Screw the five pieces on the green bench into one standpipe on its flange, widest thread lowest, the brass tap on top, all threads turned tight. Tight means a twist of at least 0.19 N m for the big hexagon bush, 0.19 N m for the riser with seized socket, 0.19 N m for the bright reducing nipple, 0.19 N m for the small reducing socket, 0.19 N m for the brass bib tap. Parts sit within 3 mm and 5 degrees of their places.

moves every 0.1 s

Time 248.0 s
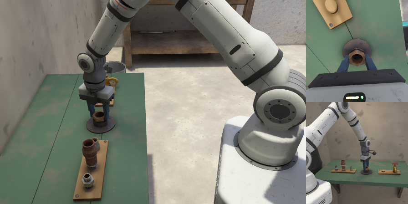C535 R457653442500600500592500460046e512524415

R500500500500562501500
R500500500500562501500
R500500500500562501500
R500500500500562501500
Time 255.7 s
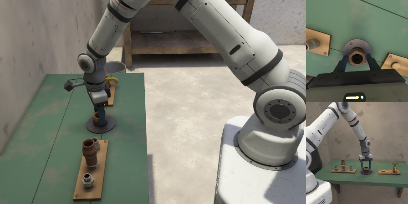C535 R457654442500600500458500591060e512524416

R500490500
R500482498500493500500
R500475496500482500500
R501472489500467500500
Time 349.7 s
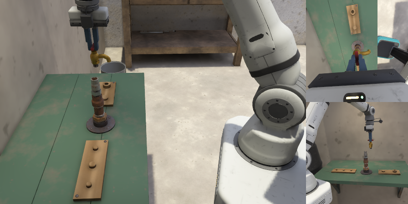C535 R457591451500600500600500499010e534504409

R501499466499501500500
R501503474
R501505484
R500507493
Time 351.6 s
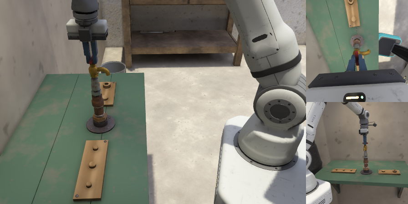C535 R457597442500600500600500499010e534502405

hold
R500500500500518500500
R500500500500537500500
R500500500500552500500
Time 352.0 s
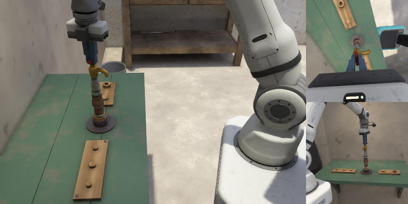C535 R457597442500600500594500466010e534502404

R500500500500558500500
R501500500500562500500
R501500500500563500500
R500500500500563500500
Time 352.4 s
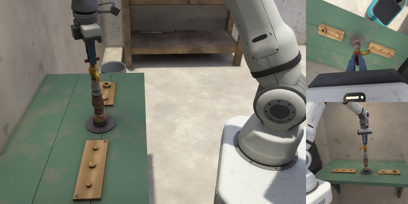C535 R457597442500600500536500407010e534502404

R500500500500563500500
R500500500500563500500
R501500500501563500500
R501500500500563500500
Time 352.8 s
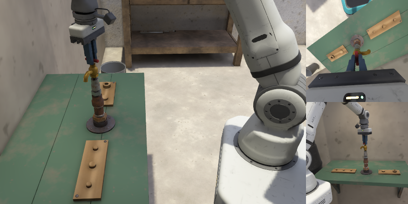C535 R457597442500600500451500413010e534502405

R500499500500563501500
R500499500500563501500
R500499500500563500500
R500499500500563500500
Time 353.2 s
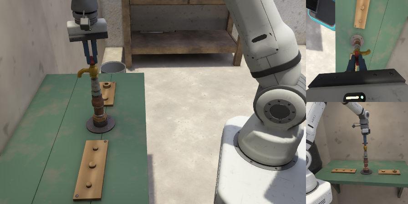C535 R457598442500600500402500483010e534502405

R501499500501563501500
R501499500501563501500
R500499500501563500500
R500499500500563500500
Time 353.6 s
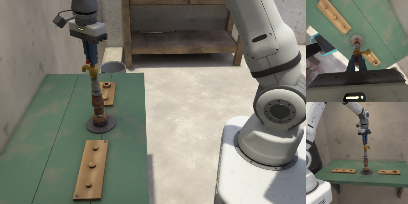C535 R457598442500600500424500565010e534502404

R500499500500563500500
R501499500501563501500
R500499500500561501500
R500499500500550500500
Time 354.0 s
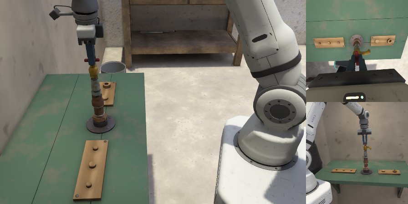C535 R457598442500600500499500600010e534502404

R500499500500536500540
R500499500500519500540
R501499500500507501540
R501500500500501500538
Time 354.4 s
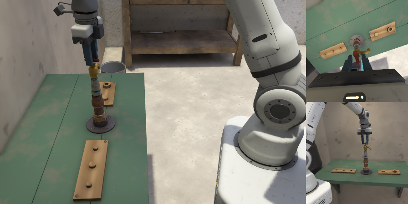C535 R457597442500600500523500597034e534502405

hold
hold
hold
R500500500
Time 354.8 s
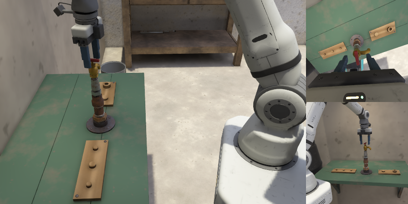C535 R457597442500600500523500597058e534502404

hold
hold
R500500500500483500500
R500500500500465500500
R500500500500450500500
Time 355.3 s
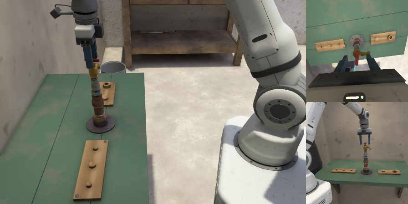C535 R457598442500600500492500600058e534502404

R500500500500443500500
R500500500500440500500
R500500500500439500500
R500500500500439500500
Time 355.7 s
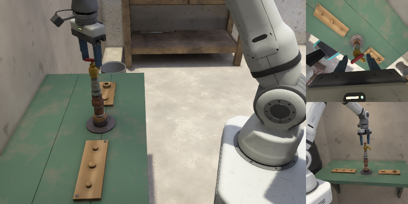C535 R457598442500600500420500561058e534502404

R501500500500439500500
R501500500500439499500
R500499500500439499500
R499500500500439500500
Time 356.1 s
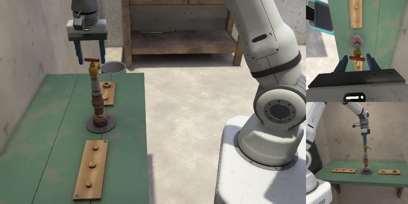C535 R457598442500600500402500480058e534502405

R500500500500439500500
R501500500500439500500
R501499500500439500500
R500500500500439500500
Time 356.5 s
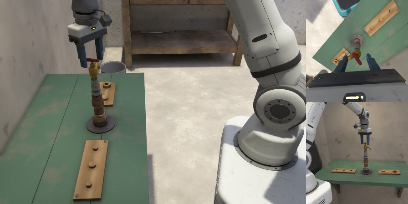C535 R457598442500600500451500413058e534502405

R500500500501439500500
R500500500501439499500
R500499500500439499500
R500500500500439500500
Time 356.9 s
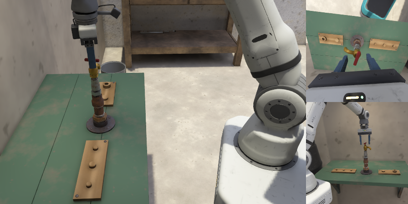C535 R457598442500600500534500406058e534502405

R500500500500439500500
R501500500500439500500
R500499500500441500500
R500500500500452500500
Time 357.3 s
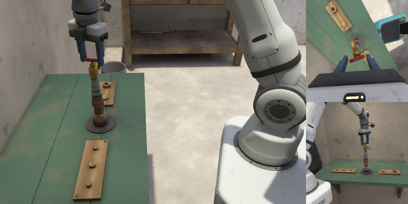C535 R457598442500600500592500462058e534502405

R500499500501466500477
R500500500500482500500
R500500500500493500500
hold
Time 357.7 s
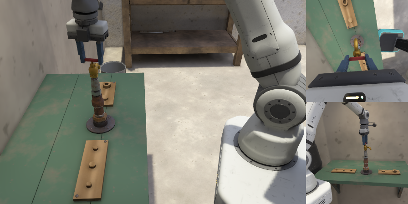C535 R457598442500600500599500484048e534502405

hold
hold
hold
R501500500500517500500
R500500500500535500500
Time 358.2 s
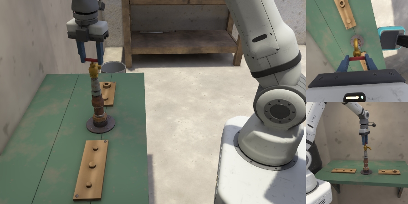C535 R457598442500600500595500469048e534502404

R500500500500550500500
R500500500500557500500
R500500500500560500500
R500500500500561500500
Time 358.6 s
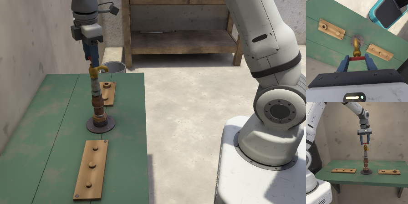C535 R457598442500600500545500411048e534502404

R500500500500561500500
R501500500500561501500
R501500500500561501500
R500500500500561501500
